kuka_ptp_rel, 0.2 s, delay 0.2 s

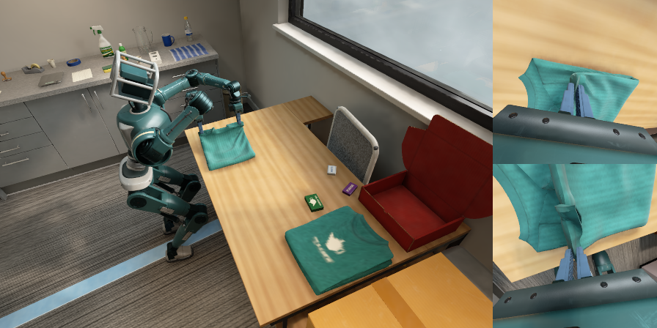R joints 123 -2 -106 105 -59 78 95, 301 47 888, 1 -18 -98, 1 -98 18, 8. L joints 100 22 -95 77 -74 81 -125, 530 50 888, 0 -20 -98, 2 -98 20, 6. Torso joints 259. Base. Camera 224 -1325 1820, 17 72 -67, 95 -30 -8

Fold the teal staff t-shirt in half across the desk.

R: PTP_REL {A1 -1.30, A2 -4.48, A3 -1.31, A4 -4.14, A5 0.31, A6 1.67, A7 -0.15}
R: GRIP(7.3)
L: PTP_REL {A1 -2.30, A2 3.40, A3 0.69, A4 1.95, A5 0.12, A6 -2.87, A7 -1.96}
L: GRIP(4.6)
